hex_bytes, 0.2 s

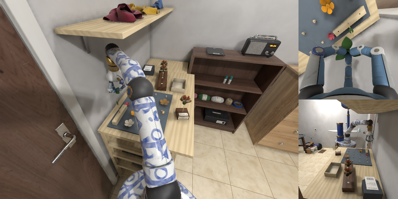R -217 460 627, -11 99 -3, -98 -12 -14, 8, tips 0 -14 133, 11 6 132, -8 6 133. Base. Camera 1504, 0 65 76, 100 0 0

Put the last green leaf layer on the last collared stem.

7E680B847800800800FFF800800800800800800800800800800800800
